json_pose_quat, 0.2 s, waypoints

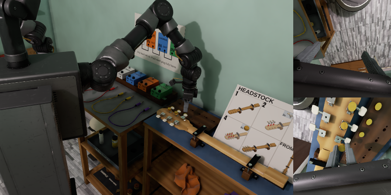R 150 -688 129, 0 0 -100, 88 -48 0, 17. L 454 -52 211, 0 0 -100, 0 100 0, 110. Base. Camera -745 -138 829, 79 -30 -53, -33 -94 3
{"right": {"position": [0.150, -0.688, 0.129], "rotation": [0.001, 0.859, 0.512, 0.000], "gripper": 0.017}, "left": {"position": [0.454, -0.052, 0.211], "rotation": [0.000, 0.000, -1.000, -0.001], "gripper": 0.110}, "base": [0.000, 0.000, 0.000]}

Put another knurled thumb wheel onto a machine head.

{"right": {"position": [0.146, -0.677, 0.121], "rotation": [-0.003, 0.769, 0.639, 0.003], "gripper": 0.000}}
